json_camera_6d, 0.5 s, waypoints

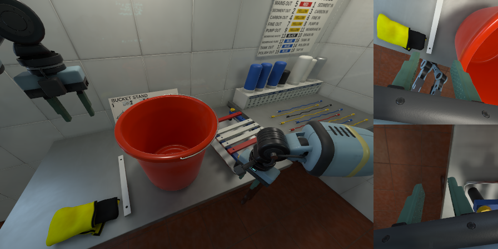R 230 213 472, 0 77 64, -61 -51 61, 36. L -313 -30 363, 1 77 64, 89 -29 34, 47. Base. Head 0 40. Camera 616, 0 -77 -64
{"right": {"position": [0.230, 0.213, 0.472], "rotation": [-0.795, 0.388, -0.466, -0.606, -0.512, 0.609], "gripper": 0.036}, "left": {"position": [-0.313, -0.030, 0.363], "rotation": [-0.452, -0.571, 0.685, 0.892, -0.295, 0.343], "gripper": 0.047}, "base": [0.000, 0.000, 0.000], "head": [0.002, 0.697]}

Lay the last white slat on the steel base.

{"right": {"position": [0.230, 0.213, 0.473], "rotation": [-0.795, 0.387, -0.466, -0.606, -0.512, 0.609], "gripper": 0.036}, "left": {"position": [-0.312, -0.031, 0.363], "rotation": [-0.452, -0.571, 0.685, 0.892, -0.294, 0.344], "gripper": 0.047}, "base": [-0.008, 0.016, 0.000], "head": [0.002, 0.697]}
